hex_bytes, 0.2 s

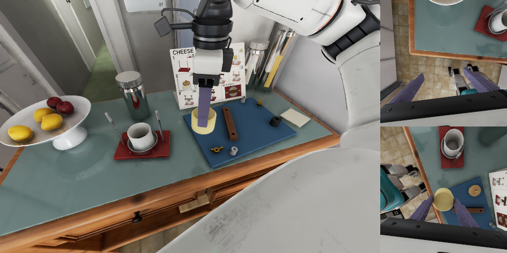R 38 242 286, 0 100 1, 15 -1 99, 68. L -376 226 16, 0 100 0, 86 0 52, 128. Base. Head -31 46. Camera 455, 0 72 69, 100 0 0

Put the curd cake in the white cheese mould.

A4F72C79D8008008007A5800800800800800800000800800800800800
